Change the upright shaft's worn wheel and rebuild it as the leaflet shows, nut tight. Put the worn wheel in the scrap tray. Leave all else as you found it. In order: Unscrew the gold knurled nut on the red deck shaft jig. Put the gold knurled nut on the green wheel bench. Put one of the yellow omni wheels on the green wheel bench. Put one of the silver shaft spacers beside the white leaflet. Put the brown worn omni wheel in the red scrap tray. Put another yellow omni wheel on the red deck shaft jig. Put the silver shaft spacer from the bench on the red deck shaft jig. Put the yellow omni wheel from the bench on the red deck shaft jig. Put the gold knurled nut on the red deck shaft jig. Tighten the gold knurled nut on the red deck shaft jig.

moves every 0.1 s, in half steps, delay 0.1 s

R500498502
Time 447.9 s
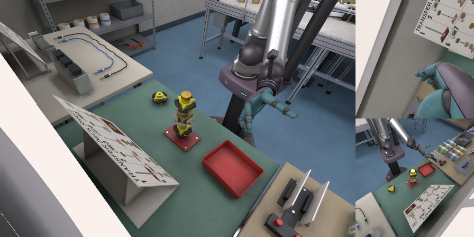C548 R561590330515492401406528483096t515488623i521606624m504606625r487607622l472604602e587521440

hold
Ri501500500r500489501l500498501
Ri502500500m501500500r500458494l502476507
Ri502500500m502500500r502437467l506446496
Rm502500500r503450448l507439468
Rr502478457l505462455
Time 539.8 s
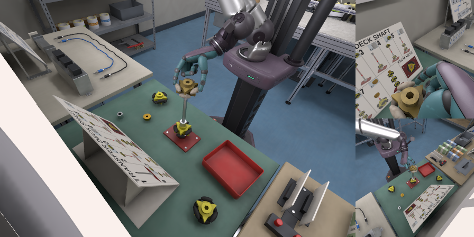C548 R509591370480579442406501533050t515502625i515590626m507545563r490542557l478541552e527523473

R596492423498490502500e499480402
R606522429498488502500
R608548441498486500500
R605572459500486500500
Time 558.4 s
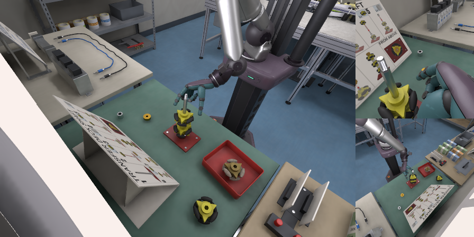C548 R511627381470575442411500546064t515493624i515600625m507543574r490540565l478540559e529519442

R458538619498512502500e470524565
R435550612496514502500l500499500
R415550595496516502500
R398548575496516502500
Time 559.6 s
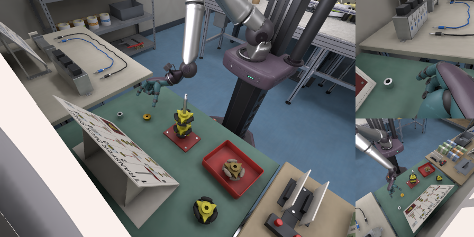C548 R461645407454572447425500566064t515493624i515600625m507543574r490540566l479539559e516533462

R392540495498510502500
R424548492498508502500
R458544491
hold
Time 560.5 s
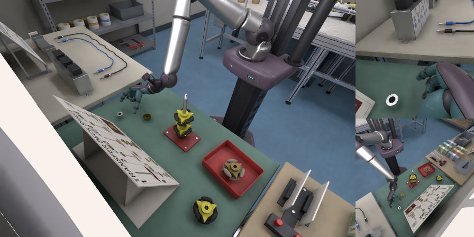C548 R442654406450571449429500570064t515493624i515600625m507543574r490540566l479539559e508546458

hold
R502498500
R502498498
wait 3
R492504492t500506500i500493500
R481512479t500513500i500486500
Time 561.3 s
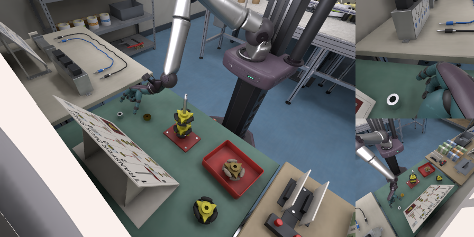C548 R442654405450571449429500570064t515493624i515600625m507543574r490540566l479539559e508546457

R469520467t500512500i500487500
R463526461t500511500i500487500
R467528467t500512500i500487500
R475526475t500512500i500493500
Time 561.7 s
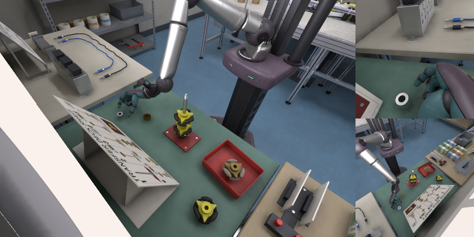C548 R437658400450571449429500570040t515508625i515582625m507543574r490540566l479539559e506550454

R486520488t500509500i500495500
Rt500500499i500497500
Rt500506499i501489499m500500498r500501498l500501499
R502498500t500501500i500497500m500500501r500501500l501500500
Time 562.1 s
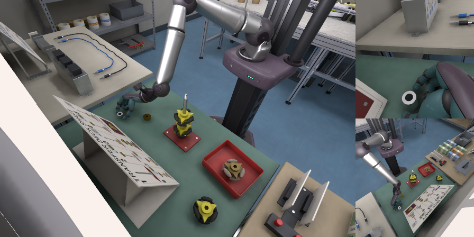C548 R435661398450571449429500570027t515517624i515575625m507543574r490540566l479539559e505555451

Rt501511499i501491499m500500499r500500498l500500499
Rt500499501i500505501m500500502r500500501l500500501
Rt500503500i500497500
Rt499503501i499497501r500500501
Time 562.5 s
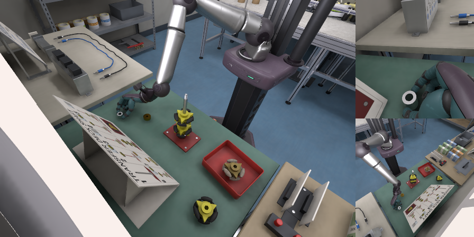C548 R435661398450571449429500570019t516522624i516570625m507543574r490540565l479539559e505555451

Ri499495500
Rt500505500i500495500
Rt500506500i501494500
hold
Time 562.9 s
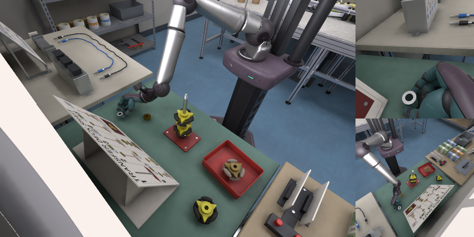C548 R435661398450571449429500570012t515527625i515565626m507543575r490540566l478539560e505555451

Rt500503499i500497499m500500499
Rt501507497i501493497m500500498r500500498l500500498
Rt501511496i501490496m500500497r500500497l501500497
Rt501511497m500500497r500500497
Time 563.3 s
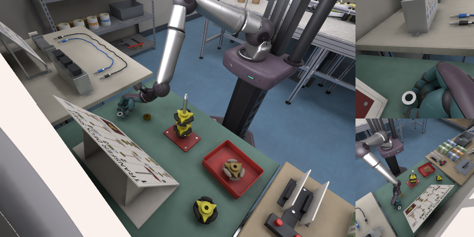C548 R435661398450571449429500570010t515528624i515564625m507543573r490540565l478539559e505555451

R502486500m500500497r500500497l501501497
R504464500m500500497r500500497
R512434498m500500497r500500497l500500498e520448511
R526410499500498500500m500500497r500500497l500500498e532426515
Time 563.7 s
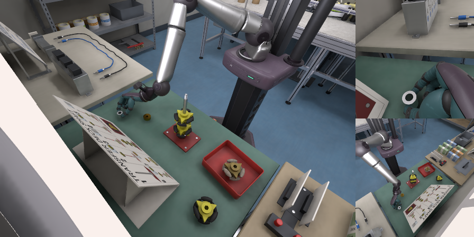C548 R435656398450570449429500570010t515528624i515563625m507544569r490540561l479540555e506551451

R548398495500494500500e541412517
R574398492500490500500m500500497r500501497l500501498e549406518
R594406489500488500500
R608414487500488500500m500500497l500501498
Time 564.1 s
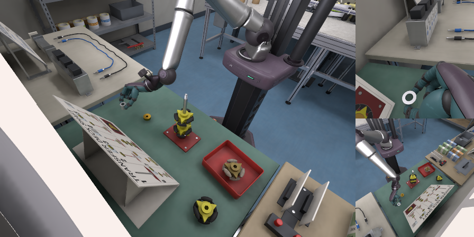C548 R445640396452570447426500567010t515528624i515563625m507544566r490541557l479541552e514536455

R614418488500488500500m500501498r499501499
R616420486500488500500
R615418482500486500500
R609414475500486500500m500501499r500501499
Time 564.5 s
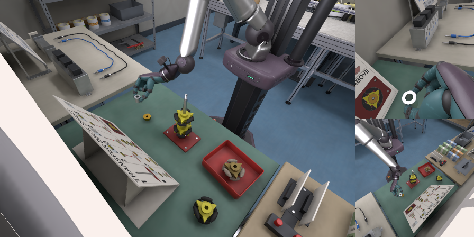C548 R464627394456570444422500562010t515528624i515563625m507545564r490542557l478541551e525521455

R603410467500486500500
R595404459500486500500e602422495
R590402451500486500500e610428495
R582398446500486500500e618434496
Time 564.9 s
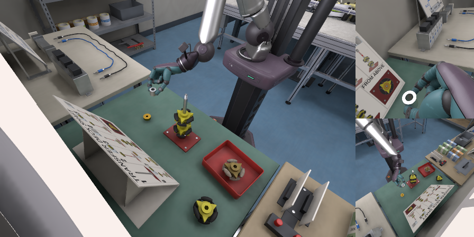C548 R478614389460570442418500557011t515528624i515563625m507545563r490542556l478541551e537511455

R580402442500486500500e620440494
R584408443500488500500
R588432447500490500500
R591464453
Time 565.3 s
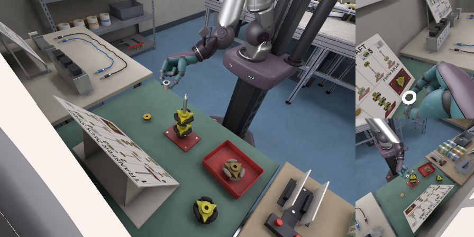C548 R491598379464570439414500551011t515528624i515563625m507545563r490542556l478541551e556501454

R585494465500496500500
R573512472
R553514484
hold
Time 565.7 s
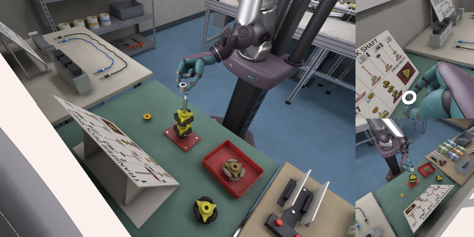C548 R506597372465570438413500549011t515528624i515563625m507545563r490542556l478541551e563499451

R512504498
hold
hold
R500498502
hold
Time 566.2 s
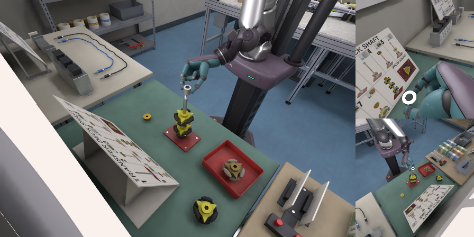C548 R507598372465570438413500549011t515528624i515563625m507545563r490542556l478541551e563499450

hold
R500498504
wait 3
R500506502
R498512502
R498516502500500498500
R498516502
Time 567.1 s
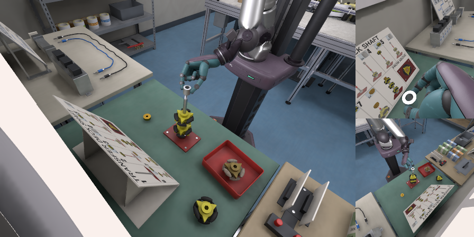C548 R507599372465571438413500549011t515528624i515563625m507545563r490542556l478541551e561499450

R500510502
hold
hold
hold
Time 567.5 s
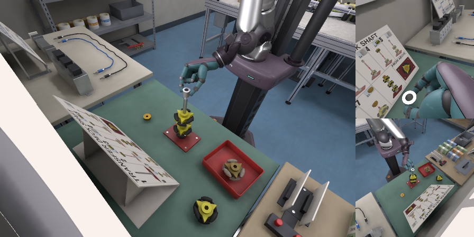C548 R507601372466571438413500549011t515528624i515563625m507545563r490542556l478541551e559500449

R502512502
R502528502500500502500
R502542502
R500552502e429534476
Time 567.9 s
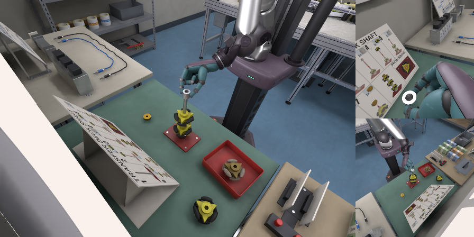C548 R507603372465571438413500549011t515528624i515563625m507545563r490542556l478541551e557501448

R500562502
R502572502
R502574502
R502568502
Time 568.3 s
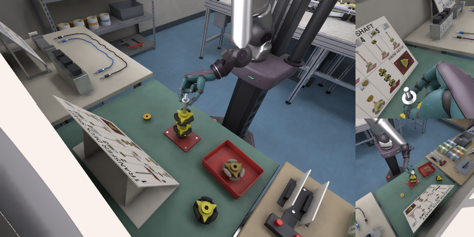C548 R507615372465571438413500549011t515528624i515563625m507545563r490542556l478541551e541509441

R502552502
R502534502
R502518502
hold
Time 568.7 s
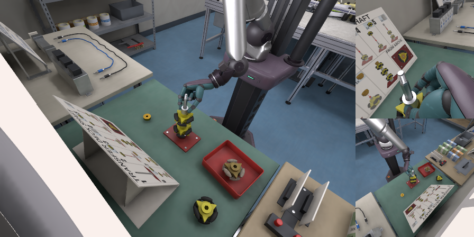C548 R507622372465571438413500549011t515528624i515563625m507545563r490542556l478541551e535515437

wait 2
Rt500505499i501495499
Rt499500500i500499500
Rt500498500i500502500
Rt500496500i500504500
Rt500490500i500511500m500500502r500499502l500499501
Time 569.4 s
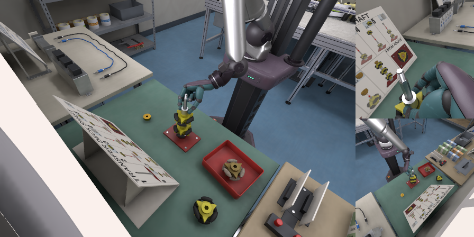C548 R507623372465571438413500549014t516526624i515565625m507545563r490542556l478541551e535515437

Rt500478500i500523500m500499506r500497503l501497503
Rt500470500i500531500r500498506l501498505
Ri500522500m499500506l500499503
Rt499486499i500513499m499500505r500500503l500500502
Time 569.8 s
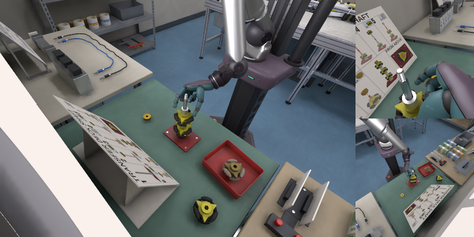C548 R507623372465571438413500549059t516497625i515597626m507544569r490540561l479539555e534515437

Rm499499505r500500502l500500502
Rt500498500m500499503r500500502
Ri500501500r500500502l501500502
Rr500500502l501500502
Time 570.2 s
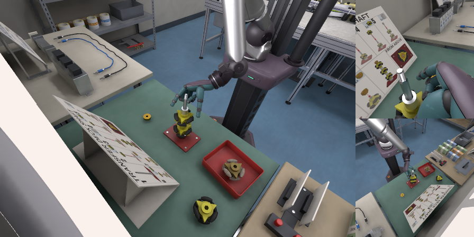C548 R507623372465571438413500549066t515491624i515602625m506543574r490540564l479539558e534515437

Rr500500502
Rl500500501
Rl500500501
R506492510
R513482524
R531474541
R554470552500498500500
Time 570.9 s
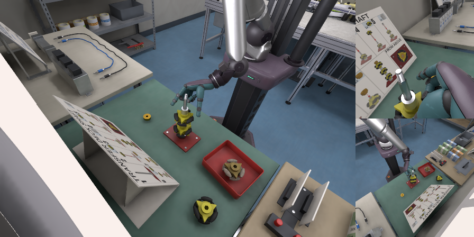C548 R508621374465571438413500549066t515492624i515602625m506543574r490540566l479539560e537513439

R573472524500496500500e544468511
R577476472500492500500e525488479
R573486418500492498500e500512446
R566494384502490498500e484528421
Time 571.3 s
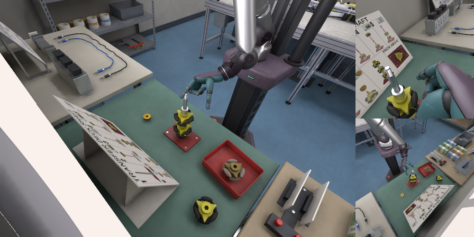C548 R518617377466571438412500547066t515492624i515602625m506544574r490540566l479539560e543509440

R556508372502490498500e475546407
R544522369502490498500e471558401
R528538371502490498500e469570399
R514550372502490500500e469578399
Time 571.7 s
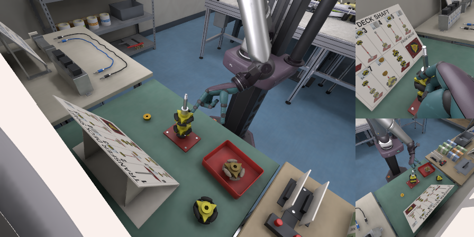C548 R527618357470572437410500543066t515492624i515602625m506544574r490540566l479539560e540515426

R504558374500490500500
R500564376500490500500
R500566376500490500500
R500566376500488500500
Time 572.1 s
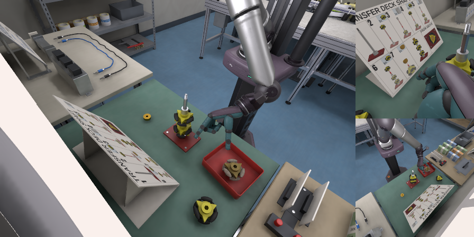C548 R529628333474573436407500537066t515492624i515602625m506544574r490540566l479539560e535532406

R498566378500490500500
R496568384500490500500
R495568404500492498500
R494566432
